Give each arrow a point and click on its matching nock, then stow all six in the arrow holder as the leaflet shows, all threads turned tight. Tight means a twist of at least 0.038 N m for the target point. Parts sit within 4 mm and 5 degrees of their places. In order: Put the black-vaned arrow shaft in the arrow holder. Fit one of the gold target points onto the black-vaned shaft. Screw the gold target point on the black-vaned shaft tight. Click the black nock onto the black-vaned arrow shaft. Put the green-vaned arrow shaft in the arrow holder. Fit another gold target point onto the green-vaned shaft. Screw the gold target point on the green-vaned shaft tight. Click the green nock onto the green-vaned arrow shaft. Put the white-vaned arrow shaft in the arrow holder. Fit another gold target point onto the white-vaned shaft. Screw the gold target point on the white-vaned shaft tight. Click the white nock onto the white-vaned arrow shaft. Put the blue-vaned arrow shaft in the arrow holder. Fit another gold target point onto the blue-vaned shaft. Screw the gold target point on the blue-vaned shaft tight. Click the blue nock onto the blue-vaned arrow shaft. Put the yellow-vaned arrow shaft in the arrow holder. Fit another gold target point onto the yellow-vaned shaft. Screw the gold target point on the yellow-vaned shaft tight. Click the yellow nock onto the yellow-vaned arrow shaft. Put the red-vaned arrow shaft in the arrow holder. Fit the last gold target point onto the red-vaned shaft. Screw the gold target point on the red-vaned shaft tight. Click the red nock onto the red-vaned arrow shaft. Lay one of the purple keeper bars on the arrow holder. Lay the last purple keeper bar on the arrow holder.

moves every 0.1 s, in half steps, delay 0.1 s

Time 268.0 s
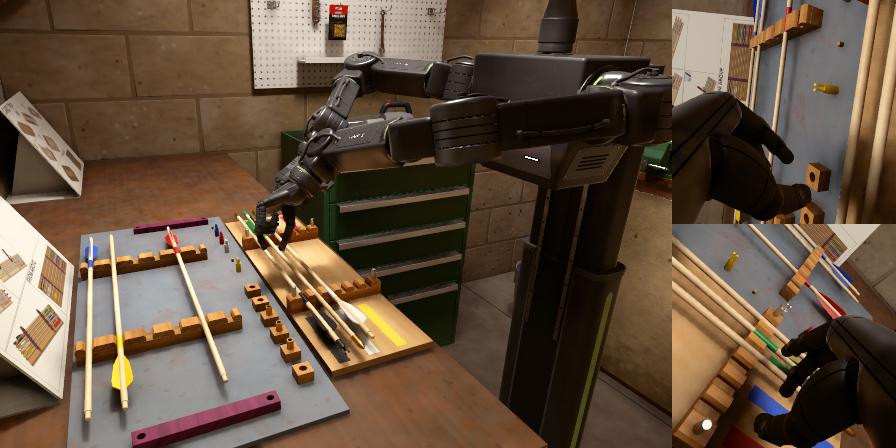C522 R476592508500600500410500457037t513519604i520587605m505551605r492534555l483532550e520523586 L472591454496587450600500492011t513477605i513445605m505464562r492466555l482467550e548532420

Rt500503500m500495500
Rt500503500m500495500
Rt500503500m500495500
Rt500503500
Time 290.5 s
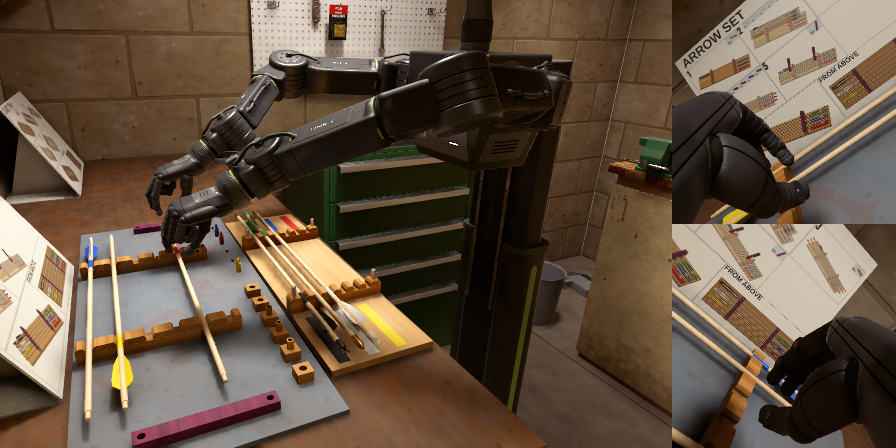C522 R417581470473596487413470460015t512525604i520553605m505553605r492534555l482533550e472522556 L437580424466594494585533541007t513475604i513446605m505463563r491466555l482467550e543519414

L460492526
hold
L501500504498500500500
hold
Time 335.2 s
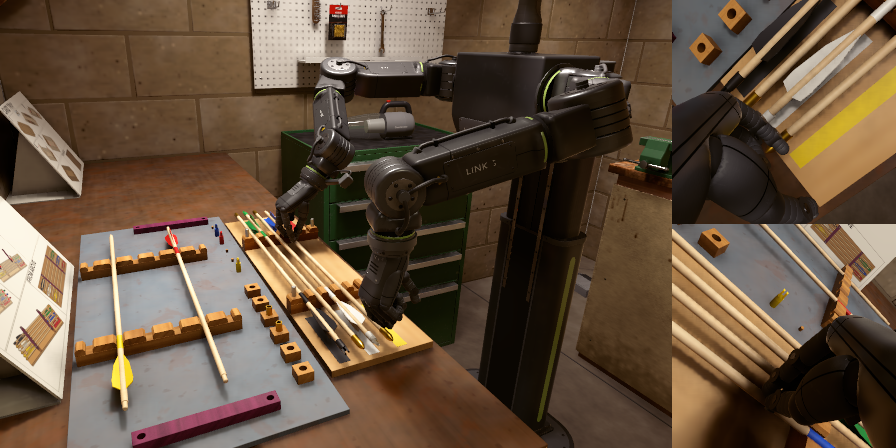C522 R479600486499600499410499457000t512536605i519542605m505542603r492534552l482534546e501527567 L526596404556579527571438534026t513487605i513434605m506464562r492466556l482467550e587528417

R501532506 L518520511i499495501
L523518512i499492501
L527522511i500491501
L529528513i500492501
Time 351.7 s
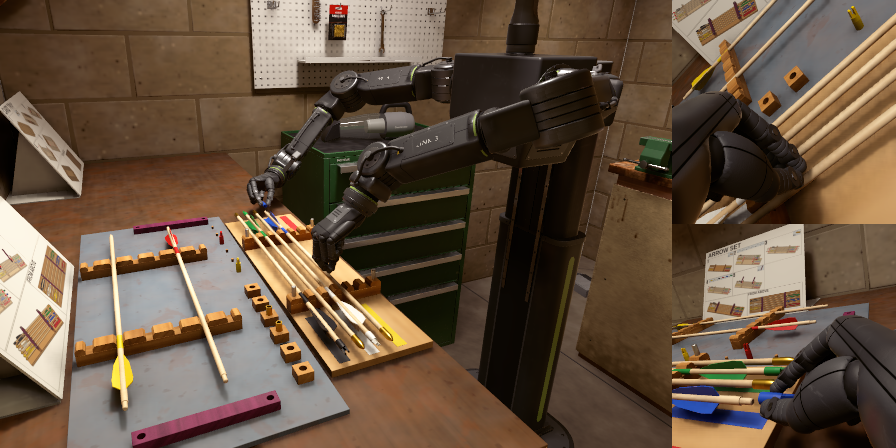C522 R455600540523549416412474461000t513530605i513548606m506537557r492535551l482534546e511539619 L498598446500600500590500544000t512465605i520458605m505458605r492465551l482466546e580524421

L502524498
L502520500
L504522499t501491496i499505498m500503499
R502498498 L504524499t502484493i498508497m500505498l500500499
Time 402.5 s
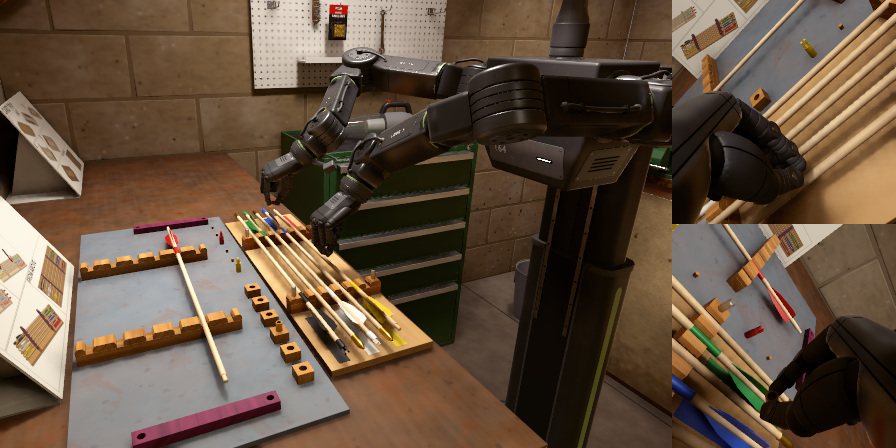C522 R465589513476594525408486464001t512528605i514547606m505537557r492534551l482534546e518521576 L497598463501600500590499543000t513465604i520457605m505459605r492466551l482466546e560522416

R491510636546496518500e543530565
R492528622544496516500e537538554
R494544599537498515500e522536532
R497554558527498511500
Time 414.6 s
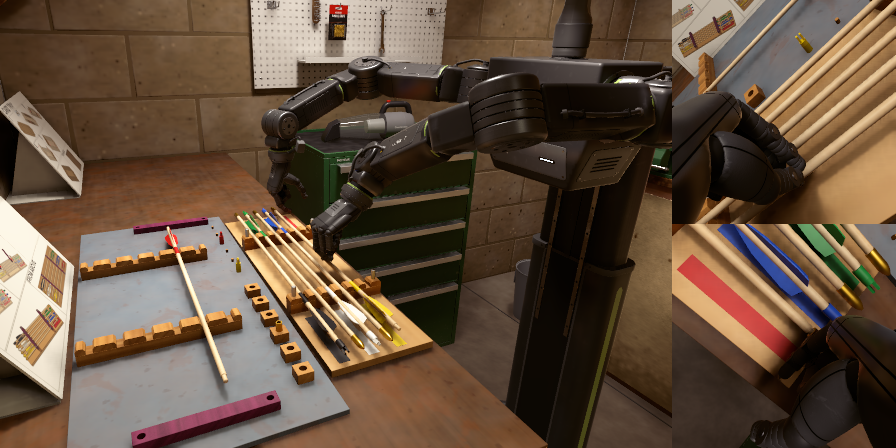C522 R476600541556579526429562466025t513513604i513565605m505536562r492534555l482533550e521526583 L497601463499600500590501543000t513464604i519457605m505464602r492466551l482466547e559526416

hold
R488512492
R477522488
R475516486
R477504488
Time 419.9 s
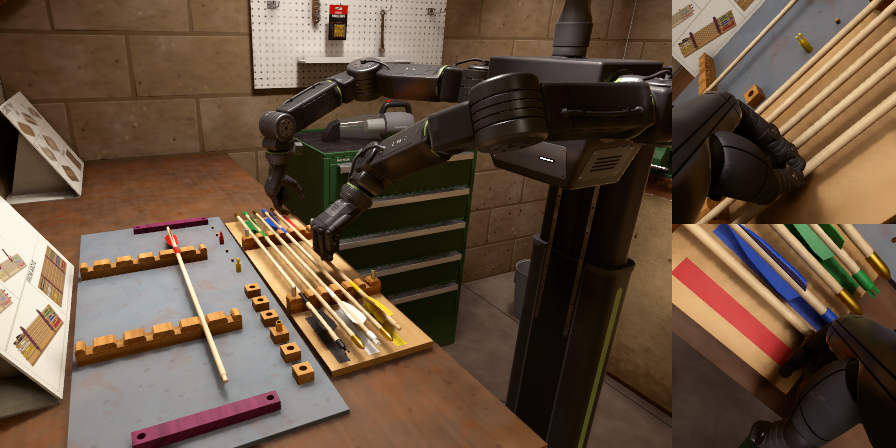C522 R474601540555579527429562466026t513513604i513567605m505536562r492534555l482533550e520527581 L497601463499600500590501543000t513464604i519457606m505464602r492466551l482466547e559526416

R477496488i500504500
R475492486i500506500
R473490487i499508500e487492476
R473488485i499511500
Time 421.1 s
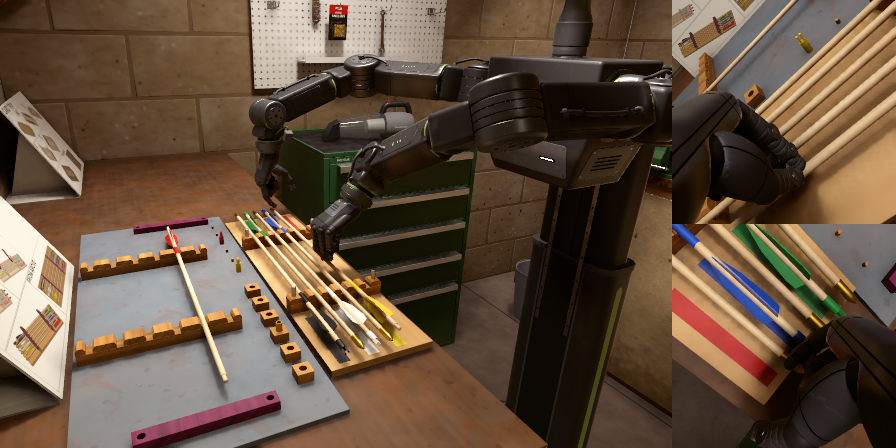C522 R469594538555579527429561466030t513513604i512576605m505536562r492534555l482533550e518525577 L497601463499600500590501543000t513464604i519457606m505464602r492466551l482466547e559526417

hold
Ri500495500
R509502502i500498500
R525506512
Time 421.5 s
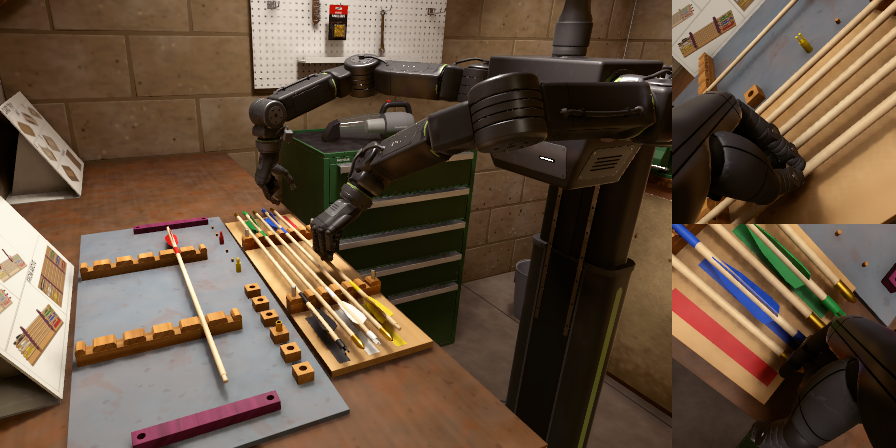C522 R469593538555579527429561466026t513513604i513566605m505536562r492534555l482533550e518525577 L497601463499600500590501543000t513464604i519457606m505464602r492466551l482466547e559526417

R536520518
R538536517
R522548510
R500546498 L504532497
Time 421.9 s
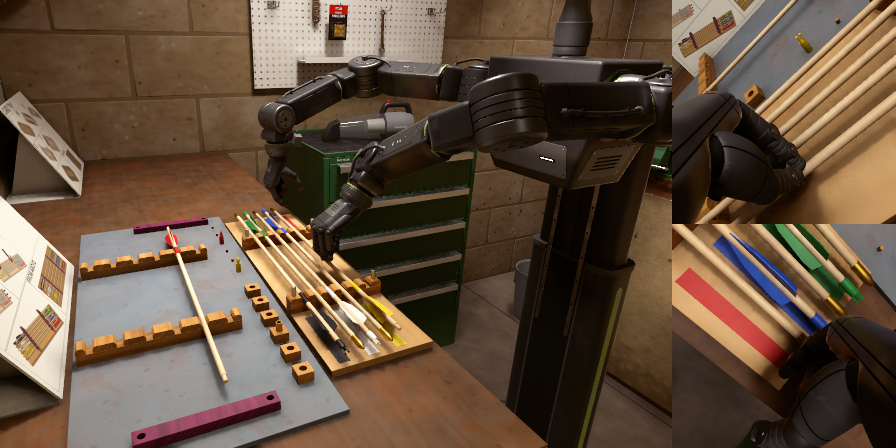C522 R474597540555579527429561466025t513513604i513566605m505536562r492534555l482533550e521525582 L497601463499600500590501543000t513464604i519457606m505464602r492466551l482466547e559526417

R484540491 L502532498
R477530486 L499534496
R479520488e483502477 L497534494
R482514491
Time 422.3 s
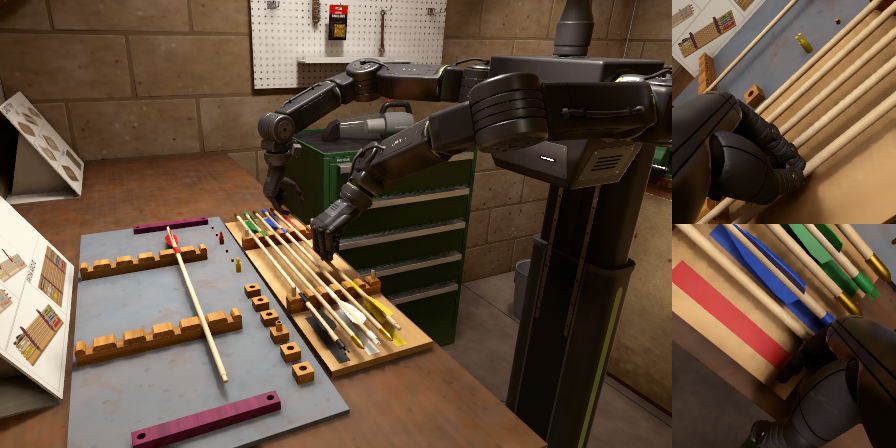C522 R473602540555579526428561466022t513513604i513559605m505536562r492534555l482533550e519528580 L497601463499600500590501543000t513465604i519457606m505464602r492466551l482466547e559526417

R482512493i500510500
R482510491i499513500
R482510491i499516500 L495536495
R480508490i499519499
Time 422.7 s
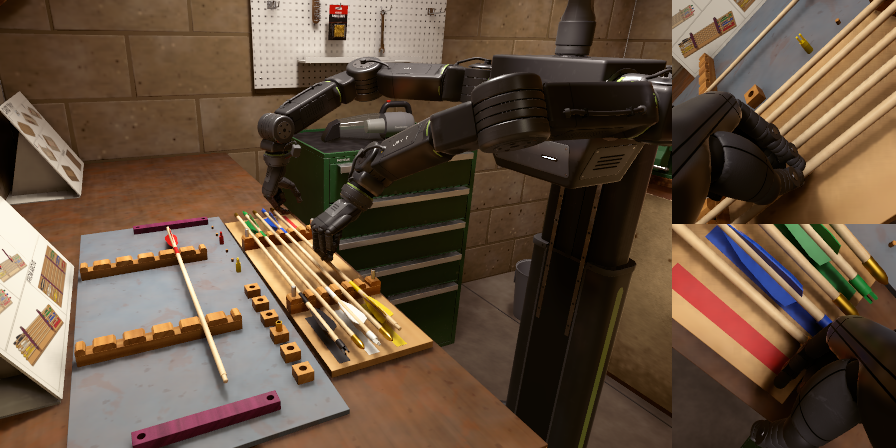C522 R472602539554580526428560465020t513513604i513555605m505536562r492534555l482533550e519527579 L497601463499600500590501543000t513464604i519457606m505464602r492466551l482466547e559526417

R477508488i499521499
R473506487i499523499
R473506487i499527499
Ri498529498
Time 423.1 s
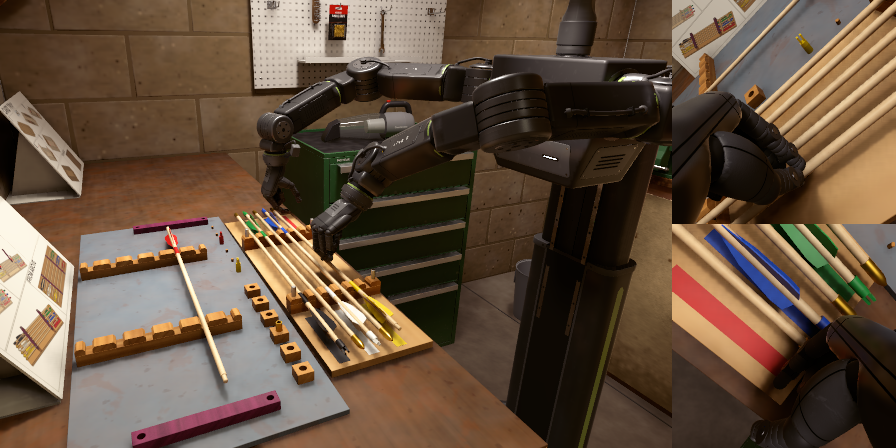C522 R472602539554580526428560465019t513513604i514554605m505536562r492534555l482533550e518527578 L497601463499600500590501543000t513464604i519457606m505464602r492466551l482466547e559526417

Ri498530497
Ri498533497
Ri498534497
R477510488i498534497
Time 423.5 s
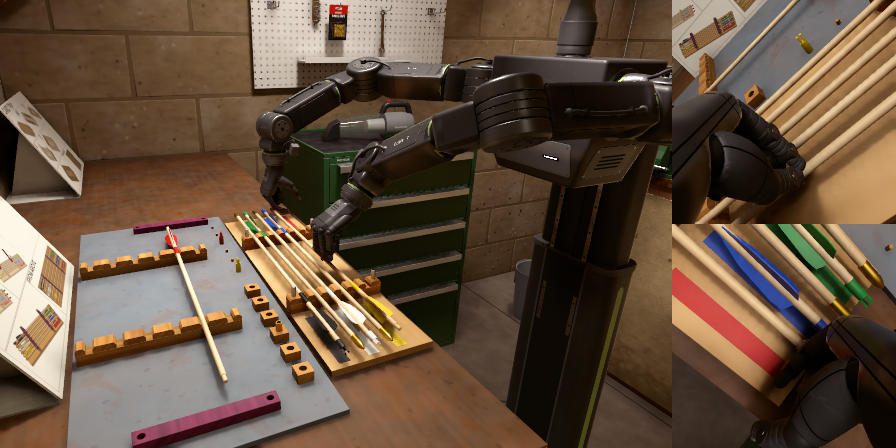C522 R472602539554580526428560465019t513513604i514554604m505536562r492534555l482533550e518527577 L497601463499600500590501543000t513464604i519457606m505464602r492466551l482466547e559526417

Ri498534497
R475506488i498535497
R473494487i498535497 L499534496
R471482485i498535496 L502532498
R473472485 L504532499
R482464489
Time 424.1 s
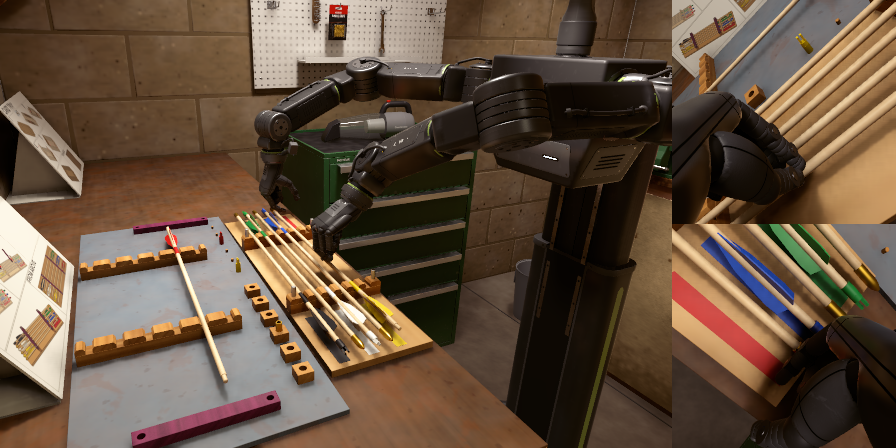C522 R470600539554580526428560465022t513513604i513559605m505536562r492534555l482533550e517527577 L497601463499600500590501543000t514464604i520457606m505464602r492466551l482466547e559526417

R493458495i498530496
R502456500 L504522497
R502452498i499517497e508478511 L504502497
R502452498i500503499e505468503 L504480497
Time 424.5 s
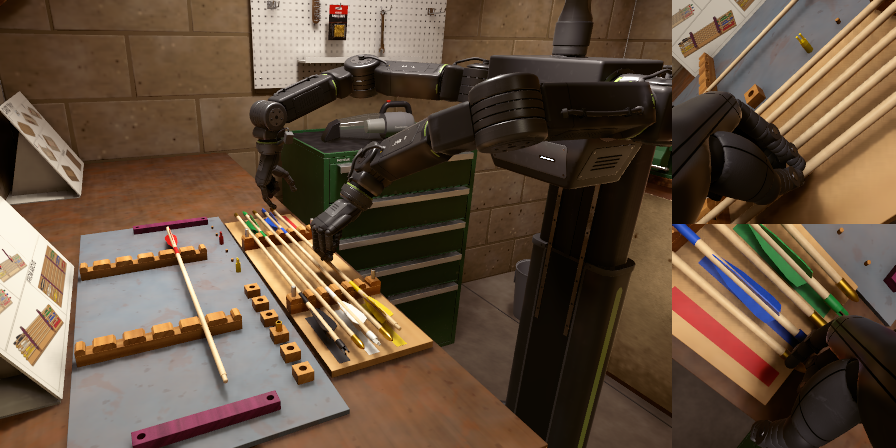C522 R469593538555579527429561465033t513513604i512582603m505536562r492534555l482533550e518525578 L497601463499600500590501543000t513464604i520457606m505464602r492466551l482466547e559526416

R502452498i501482503e504464499 L506460497
R506456499i501478504e502474500 L506452499l500501500
R508470500i501483502 L508462500t500493497m500501499
Ri501491501 Lt500491497i499505498
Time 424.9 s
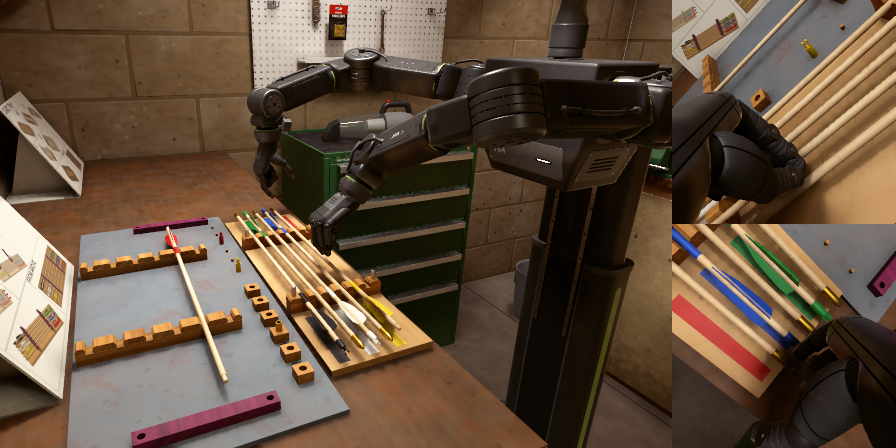C522 R468586537555579527429561466030t513513604i512574605m505536562r492534555l482533550e519520579 L497597462501600500590499543000t514464604i519457606m505461604r492466551l482466547e560522415

Lt500490497m500502499r500499499l501500499
Ri500499500 Lt500489496i499506497
Lt500488495i498507497m499503498r500499499l500499499
Lt500490496i498506498m499502499r500500498l500499498
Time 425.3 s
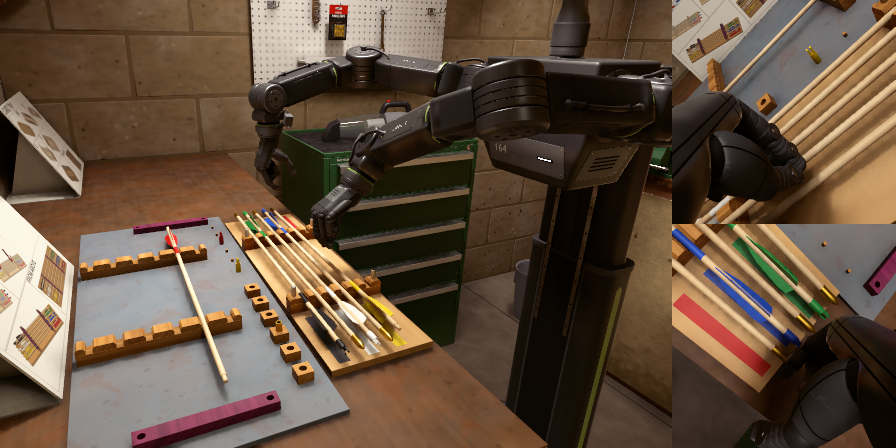C522 R469584538556579527429562466025t513513604i513566606m505536562r492534555l482533550e519519579 L497594463501600500590500543000t514463604i520457605m505461604r492465550l482467546e560521415

Lt499498499i499503499m500499501r500500498
R506498501 Lt499499499i500503499m500498501r500500499l500500499
R508498500 L504500499i500503499r500500501l500500501
hold
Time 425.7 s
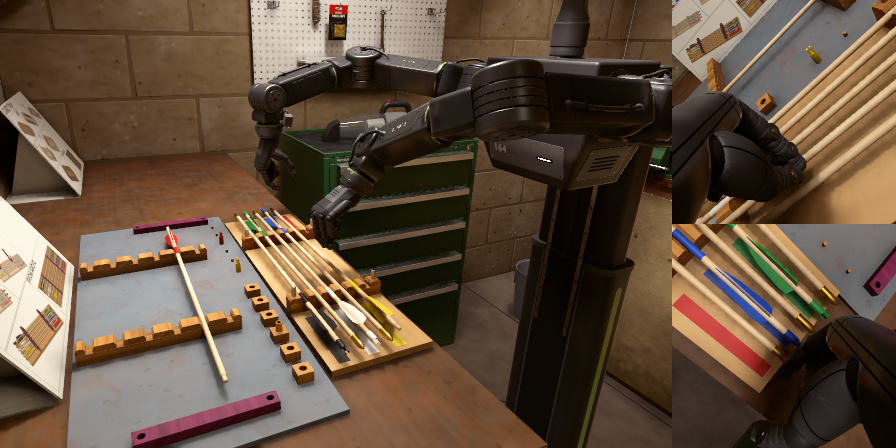C522 R469584538556579527429562466025t513513604i513566605m505536562r492534555l482533550e519519579 L498594463501600500590500543000t514463604i520457606m505461604r492465549l482466544e560521415

hold
L504500499r500500501
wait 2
Lt499499500i499500500
Lt498509502i500489502m499504494
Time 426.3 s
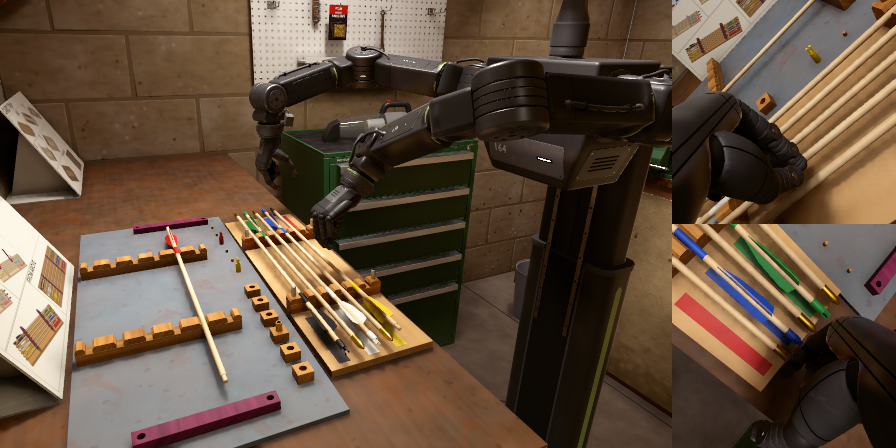C522 R470584538556579527429562466025t513513604i513566605m505536562r492534555l482533550e520519580 L498594463501600500590500543000t514464604i521457606m504460604r492465550l482466545e560521415

Lt499525503i499472503m499508480r500500502l500500501
Lt498533502i494460499m501505467r500502503l501501502
Lt500535498i495469497m501499469l500501503
Lt501525497i496480495m501495480r500501503l500500501
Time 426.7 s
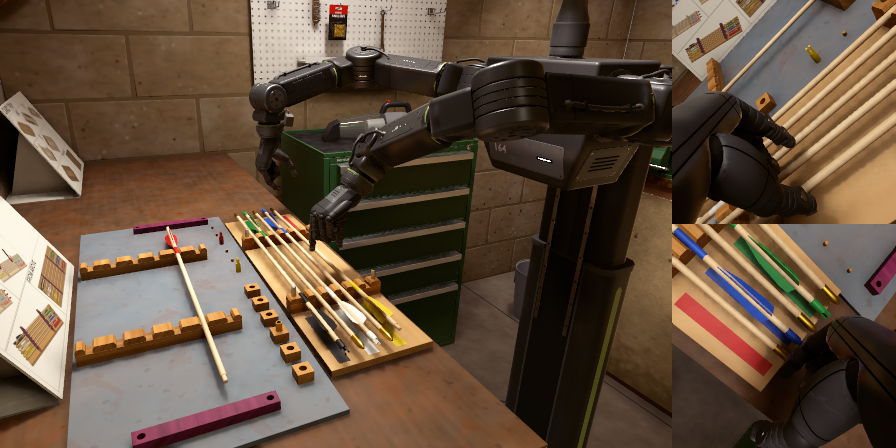C522 R470584538556579527429562466025t513513604i513566605m505536562r492534555l482533550e520519580 L498594463501600500590500543031t512490607i518424608m505468576r492466553l482466547e560521415

Lt501516497i497491497l500500501
Li497494498l500501502
hold
Ll500500501
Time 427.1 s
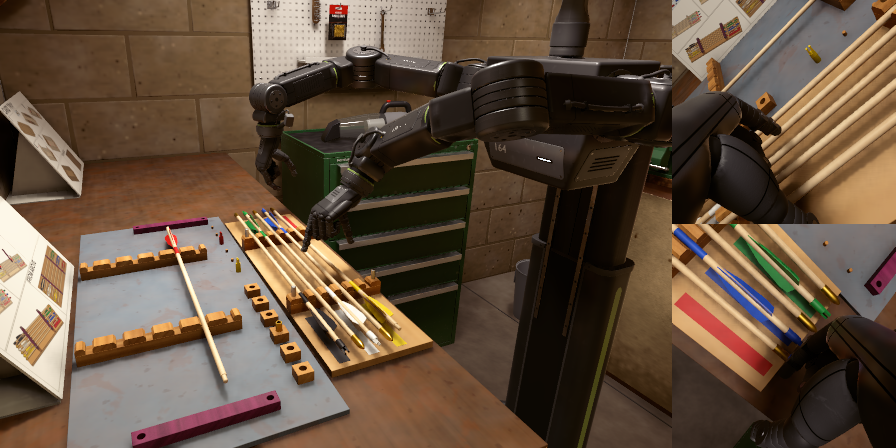C522 R470584538556579527429562466025t513513604i513566605m505536562r492534555l482533550e520519580 L498594463501600500590500543060t513510603i513412604m505464563r492467555l482467549e560521415

Rt500498501i500503501m500500503
Rt500491501i502510501m499503517
Rt500483500i504518500m499518534
Rt500480499i505518499m500545538
Rt500485498i503512498m500545525
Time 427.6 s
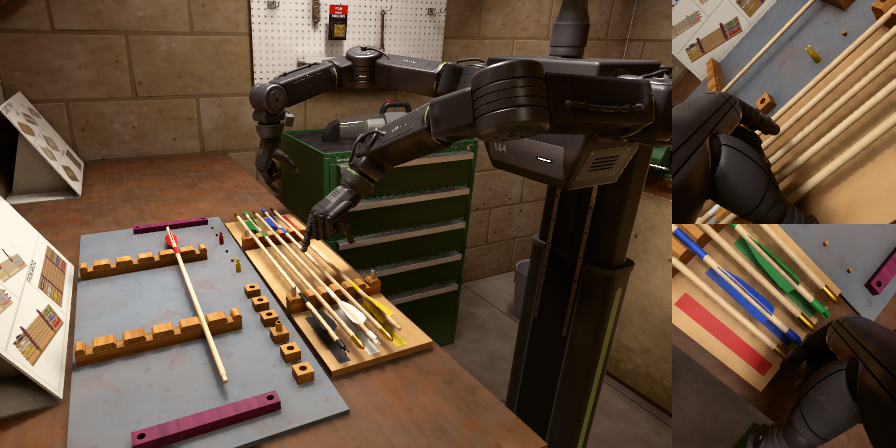C522 R470584538556579527429562466040t513505606i514576606m504539581r492534555l482533550e520519580 L498594463501600500590500543061t513511603i513411604m505464563r492467555l482467549e560521415

Rt500492498i504506498m501535508
Rm501517500
hold
R506498497t500502501i501499500m500498500 L502498498t499494501i500502501
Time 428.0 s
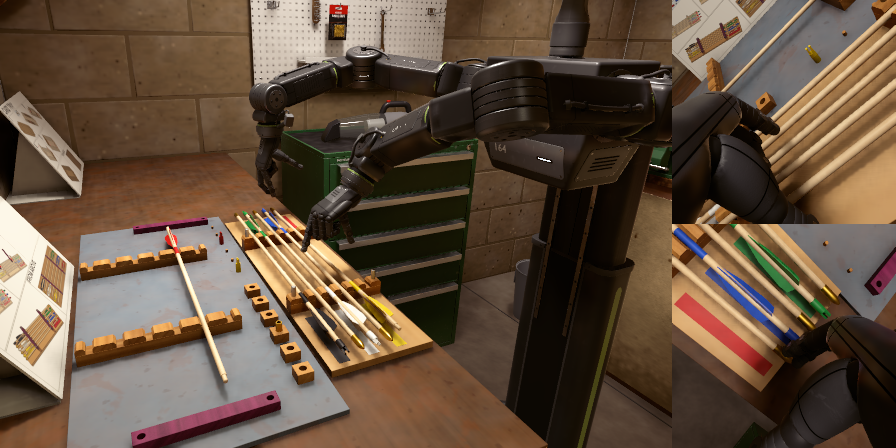C522 R470584538556579527429562466080t512490603i519587605m505587606r492534555l482533550e520519580 L498594463501600500590500543061t513511603i513411604m505464563r492467555l482467549e560521415

R520502476496500509500t500504501i500496500 L493486485496504501500t500488501i500507501
R538504452491500518500t500504501i500497500m500495500 L484474470490510500500t500485501i500511501
R552506431489500527500t500505501i500500499m500496500 L478470461483514497500t500487500i500512500l500500501
R561508423487500529500i500503499m500495500 L478476459481518495500t500488500i500513500
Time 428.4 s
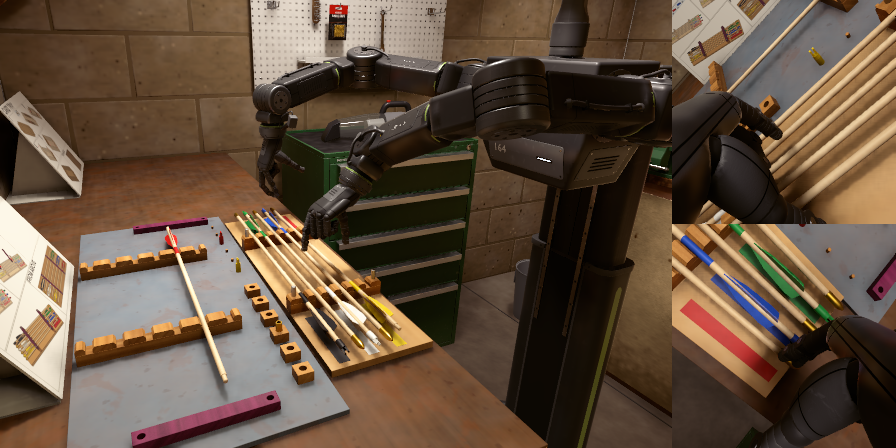C522 R472585535552581525427558465077t512492604i520580607m505585605r492534555l482533550e521519581 L496593461501600498591500541046t513500605i513419605m505464563r492467555l482467549e560520414

R562510421485500529500i500503498m500495500 L478486459477524496500t500487500i500513500
R560510421485500527500i500508498m500495500e508498509 L476494458471528495500t500485500i500513500e498488509
R560510421485500527500t500502500m500495500 L476500458469530496500i500512500e496488513
R560510421485500527500t500502499m500495500 L476502462469528496500t500501500i500503500
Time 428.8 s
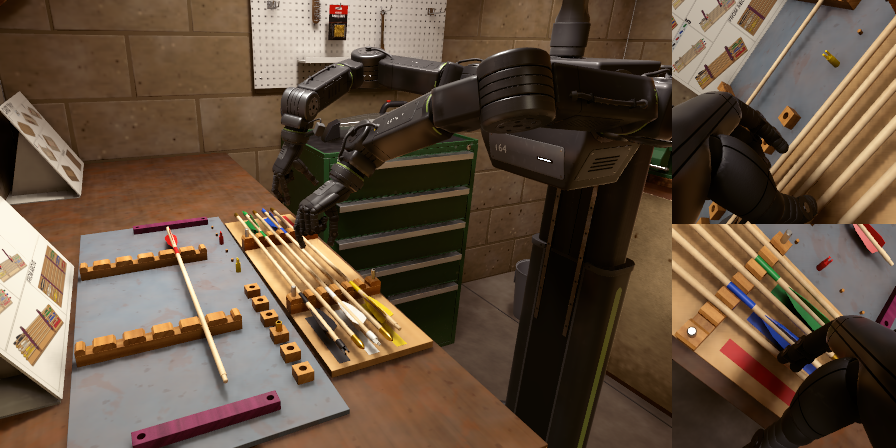C522 R481587522537591519418542461070t513497605i519580607m505579605r492534555l482533550e523520585 L492590453502599485596502529022t513484605i513435605m505464563r492467555l482467550e561517414

R562510421483500530500t500503499m500495500 L479502463473528495500t500497499i500506499m500500498l501500499e497506505
R562510421483500530500t500503500m500495500 L482504467473526497500t500498500i500503500m500500499l501500500e499518496
R562510421483500530500t500505500m500495500 L483504466475526497500t500498500i500502500e499520494
R560510421485500527500t500505500m500495500 L483506466475526497500t500494499i500506499m500500499r500499499l500500499e499522494
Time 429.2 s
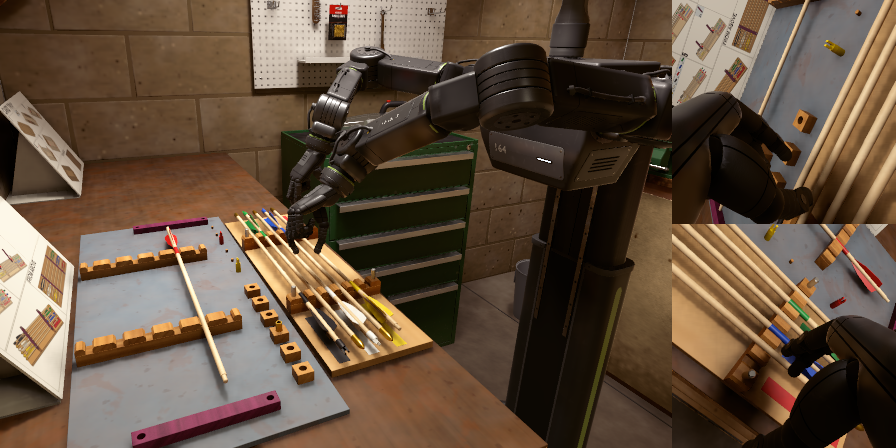C522 R490589509521597511412524458067t513500604i520587605m505573605r492534555l482533550e522520584 L488590447501595468599503512014t513479604i513442605m506464562r492467555l482467550e561517415

R561512423485500527500m500495500 L483506466475526497500t500499500i500502500m500500501r500500501l500501500e499524494
R557512426485500527500t500504500m500495500 L484506468475524497500t500497499i500502499m500500501r499500500e501522494
R545508445490500520500t500505500m500495500 L489504476481516497500t500501501i500498501r500500501
Rm500495500 L495500487t500498500i500501500
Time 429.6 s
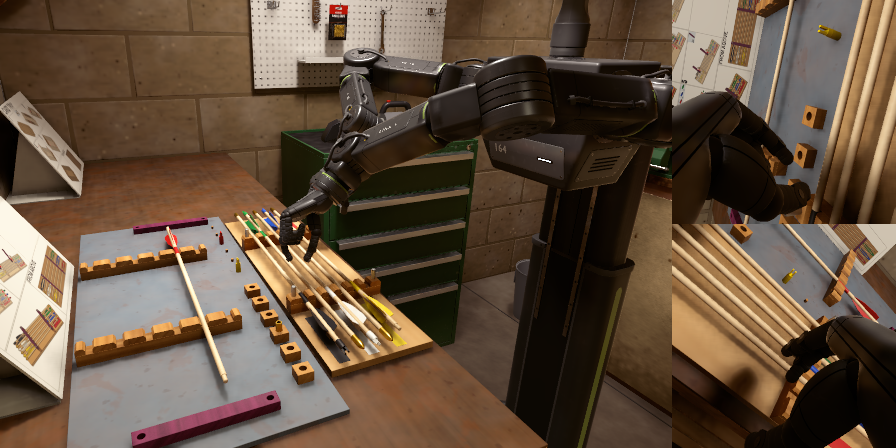C522 R499591496505600503410506457059t513505604i520587605m505567605r492534555l482533550e518521576 L484591441498589454600501497009t513476604i513445605m506464562r492466555l482468550e561520414

R512500488497500505500t500504500m500495500 L499498496496504501500t500494499i501506499m500500498r500499498l500499498
Rt500504500m500495500 L502498500t500501500i500500501m499500500r499500500l500499500
Rt500504500m500495500 Lr500500501
Rt500504500m500495500 Li499497501m500500501r500500501l500500501
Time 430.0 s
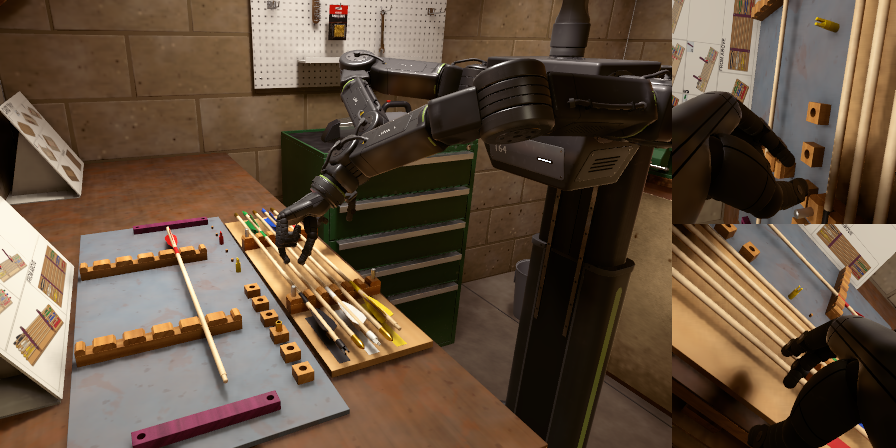C522 R502592491500600500410500457051t513510605i520587605m505561605r492534555l482533550e516522573 L483591439496587450600500493005t513473604i513448605m505464561r492466554l482467549e561521414

Rt500503500m500495500
Rt500503500m500495500 B502494500
Rt500503500m500495500 B508483500
Rt500503500m500494500 B515469500
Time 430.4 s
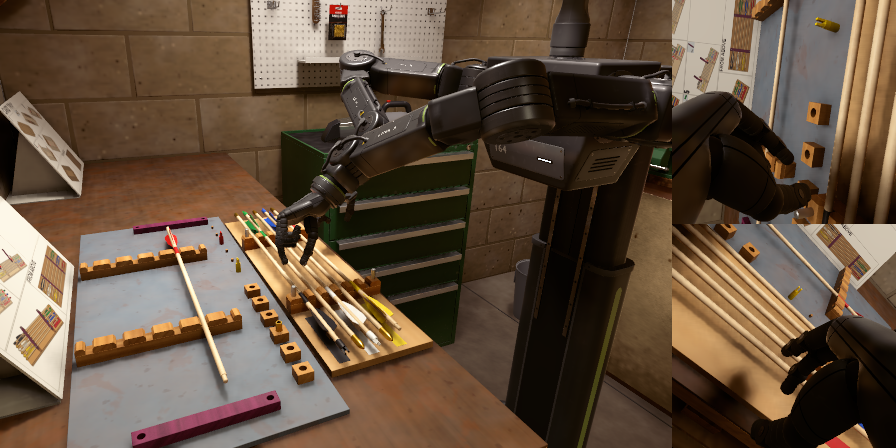C522 R501592492500600500410500457044t513514605i520587605m505554606r492534555l482533550e515522574 L483591439496587451600501493010t513477604i513445606m505464562r492466555l482467550e560521414

Rt500503500m500494500 B520458500
Rt500503500m500494500 B523450500
Rt500504500m500494500 B523448500
Rm500494500 B522452500
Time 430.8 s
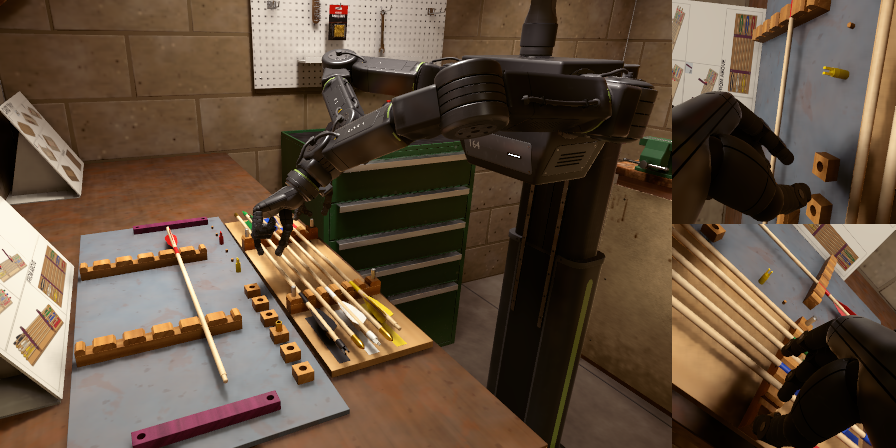C522 R490592501500600500410500457038t513517605i520587605m505548606r492534555l482533550e501522585 L471592449496587451600501493010t513477604i513445606m505464562r492466555l482467550e546521426

Rt500504500 B519460500
Rt500504500 B514471500
Rt500504500 B507485500
Rt500504500
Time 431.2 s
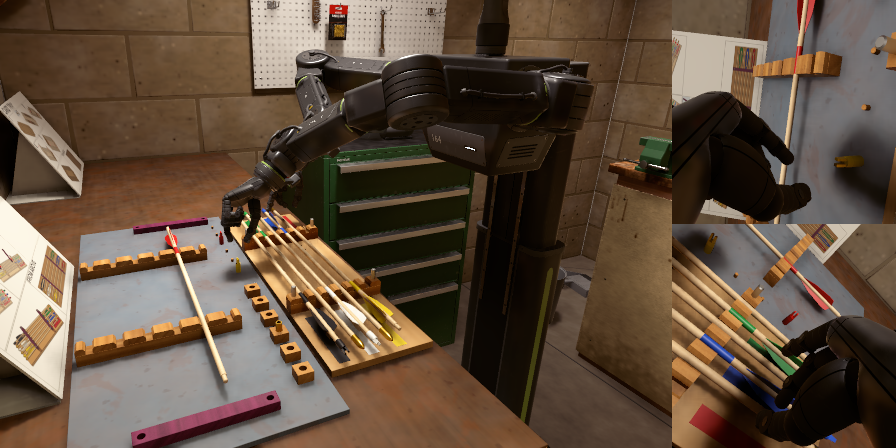C522 R472592516500600500410500457030t513522605i520587605m505542606r492534555l482533550e486522597 L454592464496587450600500493010t513477604i513445606m505464562r492466555l482467550e532521437

Rt500504500
hold
Rt500504500
Rt499504500
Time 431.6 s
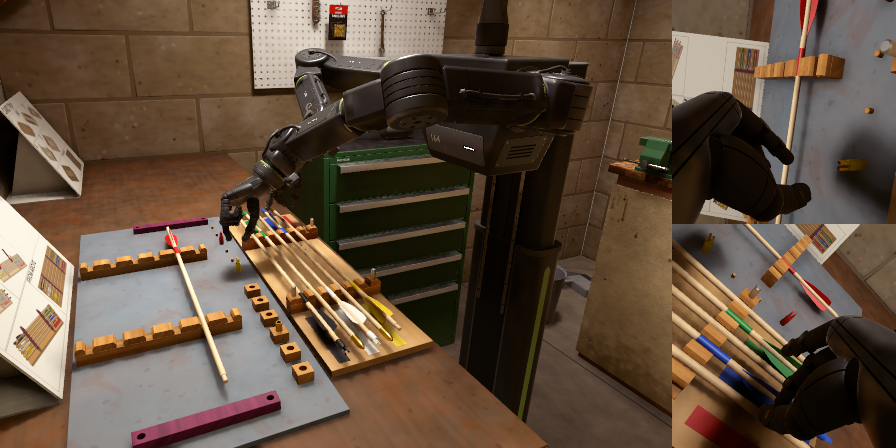C522 R472592516500600500410500457025t513526605i520587605m505541606r492534555l482533550e485522597 L454591463496587451600501493010t513477604i513445606m505464562r492466555l482467550e531521438

Rt499504500
Rt500504500
Rt500504500
Rt500504500
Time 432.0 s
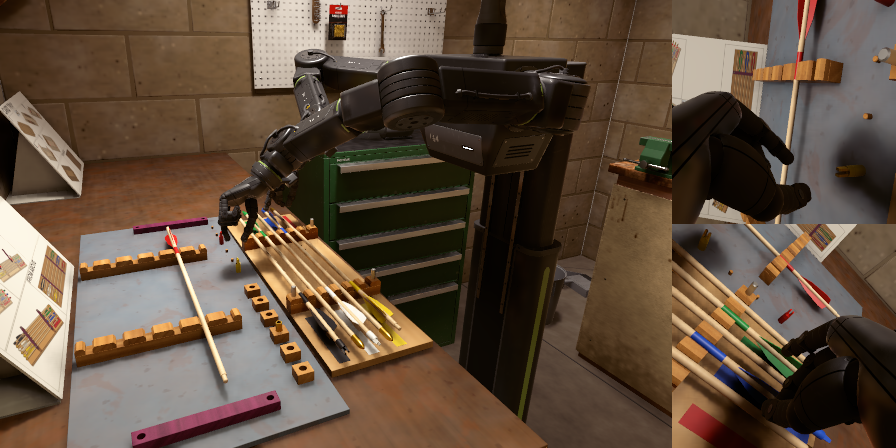C522 R471592516500600500410500457021t512531605i520587605m505541606r492534555l482533550e486522598 L453592464496587450600500493010t513477604i513445606m505464562r492466555l482467550e531521438

Rt500505500
Rt500503499i500498501m500499499
Rt500501499i501500500m500500499
Rt500502499i500496500
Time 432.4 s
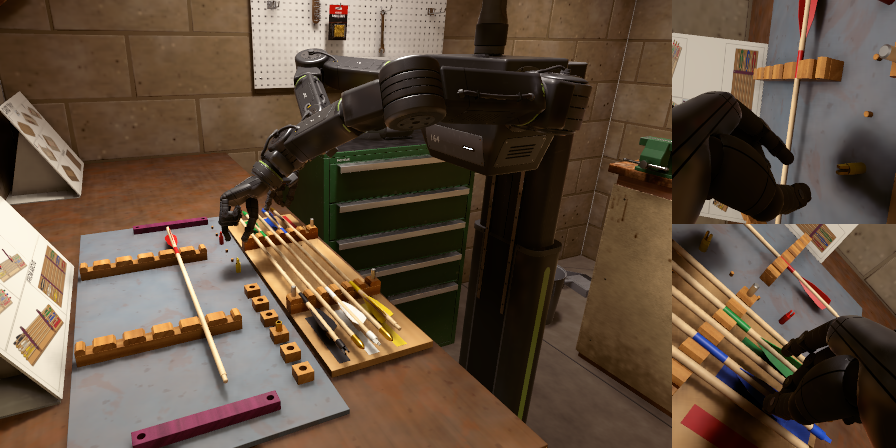C522 R471592516500600500410500457017t513535605i519586605m505542606r492534555l482533550e486522598 L453592464496587450600501493010t513477604i513445606m505464562r492466555l482467550e531521438

hold
Ri500496500
Rt500502500i500496500
Ri500495500
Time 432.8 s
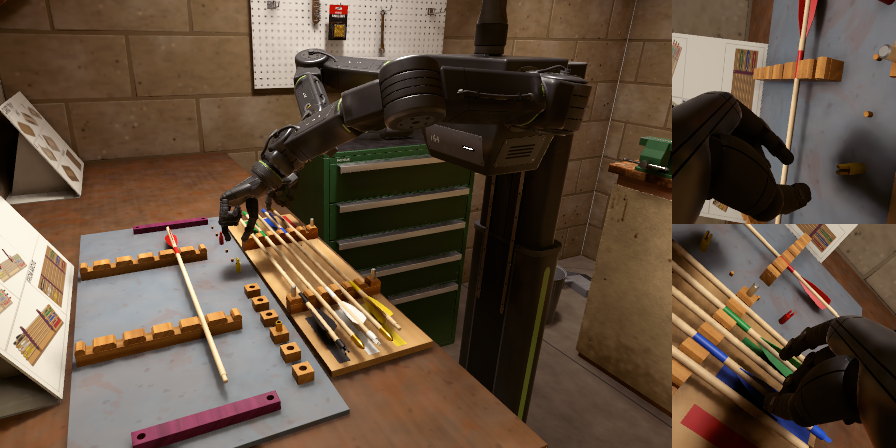C522 R471592516500600500410500457014t513535604i520581605m505543605r492534555l482533550e486522598 L453592464496587450600501493010t513477604i513445606m505464562r492466555l482467550e531521438

Ri500496500
Ri500496500
Ri500496500
Ri500496500
Ri500496500
Ri500495500
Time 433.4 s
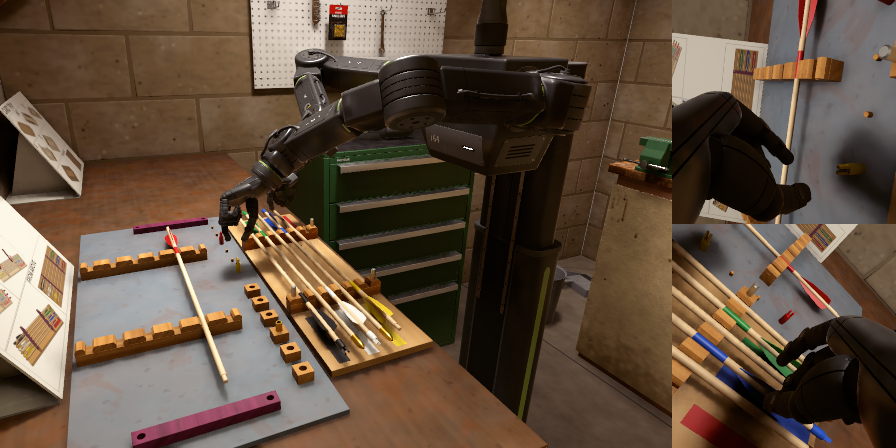C522 R471592516500600500410500457010t513536605i520575605m505543605r492534555l482533550e486522598 L453592464496587450600501493010t513477604i513445606m505464562r492466555l482467550e531521438

Ri500495500
Ri500495500
Ri500495500
Ri500495500
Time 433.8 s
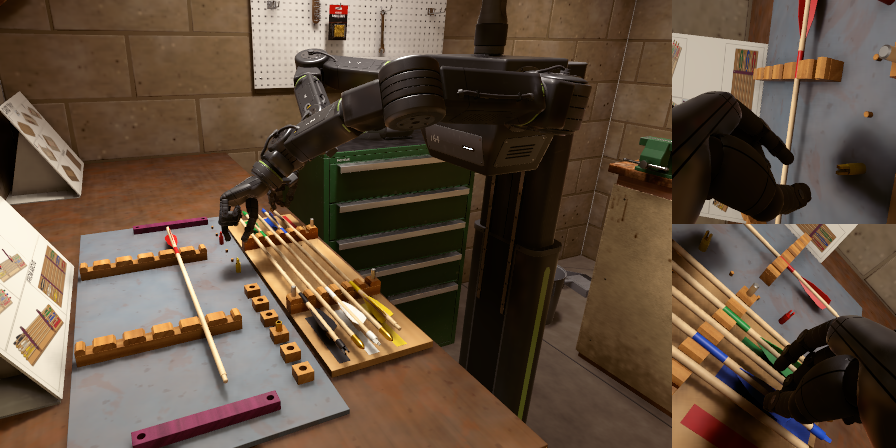C522 R471592516500600500410500457007t513536605i520568605m505543605r492534555l482533550e486522598 L453592464496587450600501493010t513477604i513445606m505464562r492466555l482467550e531521438

Ri500495500 L504502499
Ri500495500 L506526499e499534496
Ri500495500 L508550499e497556496
Ri500495500 L508562499e498558500
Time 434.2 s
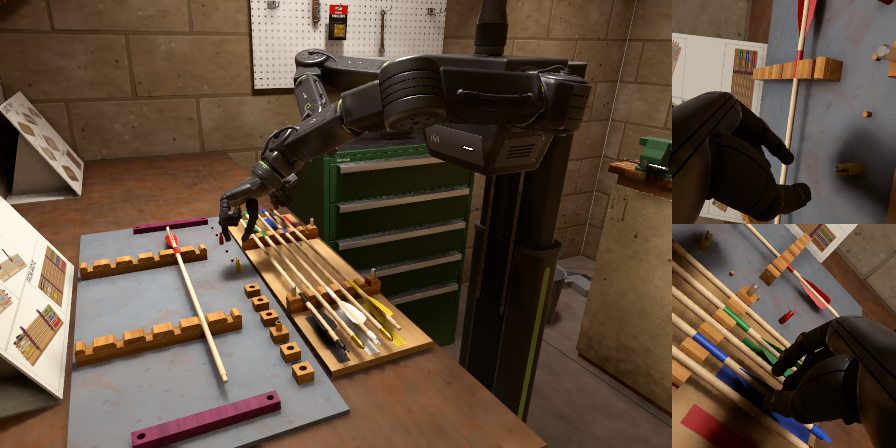C522 R471592516500600500410500457004t513536605i520562605m505543605r492534555l482533550e486522598 L453593464496587450600501493010t513477604i513445606m505464562r492466555l482467550e531522438

Ri500495500 L506560499
Ri500495500 L504552501
Ri500494500 L504544501
Ri500494500 L504526499
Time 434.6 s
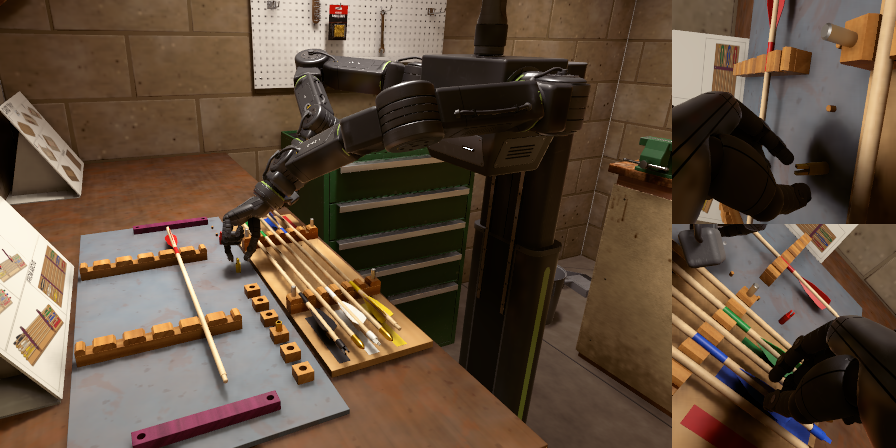C522 R471592516500600500410500457001t513536605i520556606m505543605r492534555l482533550e486522598 L454603464496587450600500493010t513477604i513445606m505464562r492466555l482467550e530531438

Ri500494500
Ri500494500 L504502497
Ri500494500
Ri500494500
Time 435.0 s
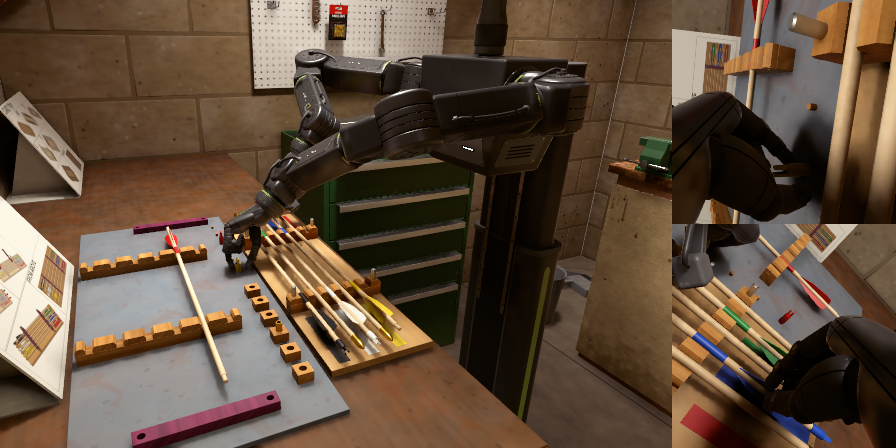C522 R471592516500600500410500457000t513536605i520549606m505543606r492534555l482533550e486522598 L454606464496587450600501493010t513477604i513445606m505464562r492466555l482467550e530533439

Rt500503499i500498499
Rt500508497i499497498m500496498r500500499l500500499
Rt500507498r500500497l500500498 L502498500
Rt500505498
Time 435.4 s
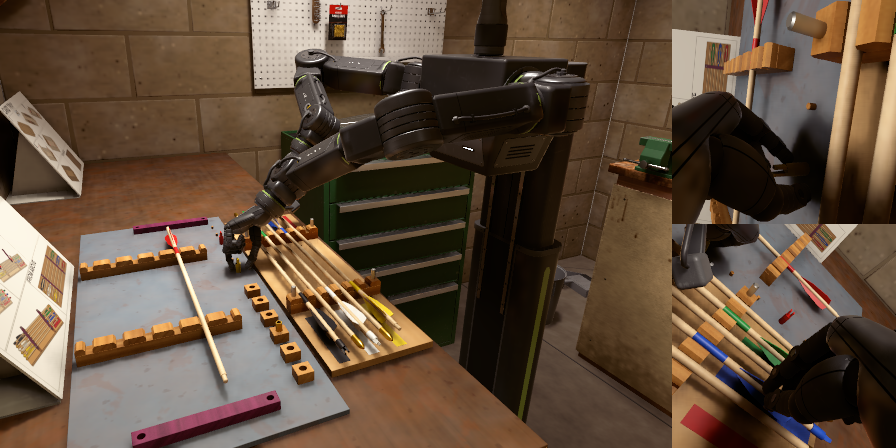C522 R471592516500600500410500457000t513536605i520544606m505543605r492534555l482533550e486522598 L454606464496587450600501493010t513477604i513445606m505464562r492466555l482467550e530533439

Rm500497499l500500498
Ri500498500r500501498l500501499 L502498500
Rt500505499l500501499
hold
hold
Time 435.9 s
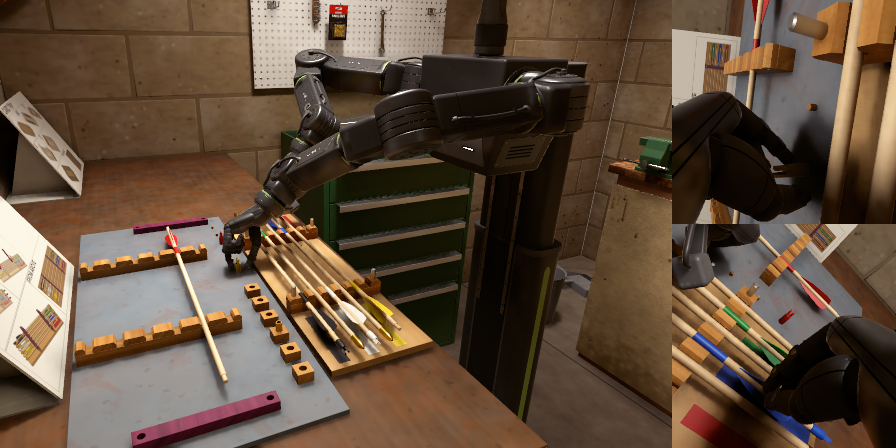C522 R471592516500600500410500457000t513537605i520545606m506543606r492534551l482534547e486522598 L454606464496587450600501493010t513477604i513445606m505464562r492466555l482467550e530533439

Rt500504499
Rr500500501
Rl500500501
Ri500499499
Rr500500501
hold
Rt500504498i499498499
Rr500500499
Rt500504498 L500498500
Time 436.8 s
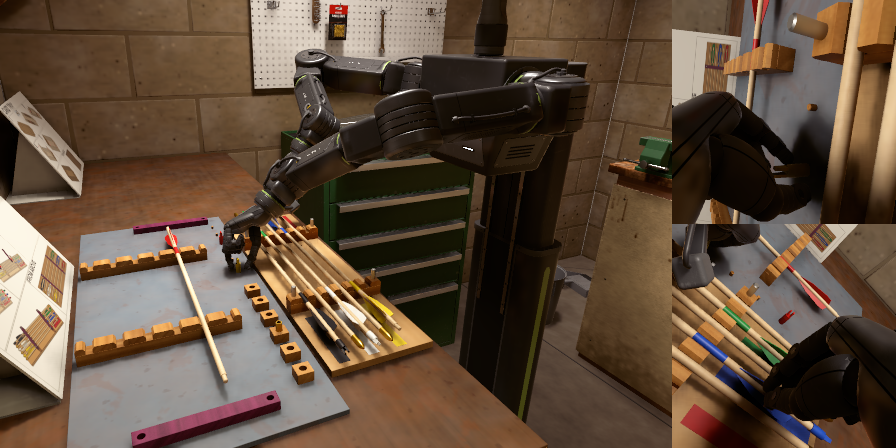C522 R471592516500600500410500457000t513537605i520545605m506543606r492534553l482534547e486522598 L454606464496587450600501493010t513477604i513445606m505464562r492466555l482467550e530533439

Rt500505498l501500499 L498498500
L498498500
Rr500500499
hold
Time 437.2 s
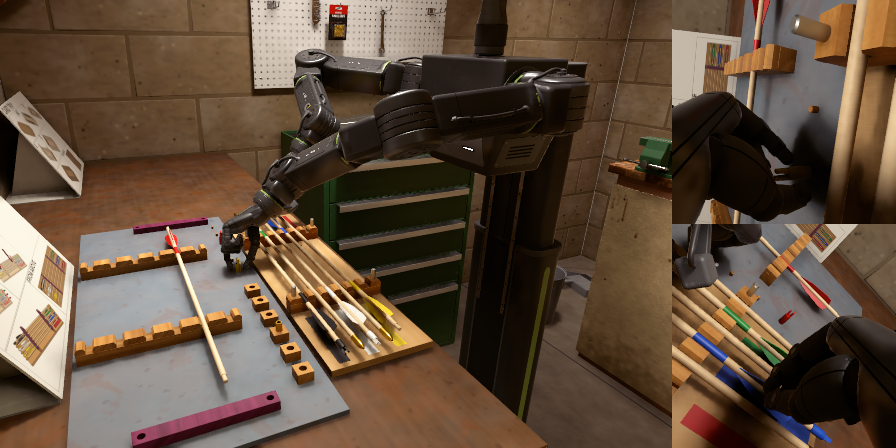C522 R471592516500600500410500457000t513537604i520545605m506542606r492534552l482534547e486522598 L453606464496587450600501493010t513477604i513445606m505464562r492466555l482467550e530533439

Lt500499500i500502500
Lt500495500i501506500
hold
Lt500495500i501506500
Rm499498499 Lt500496500i501506500
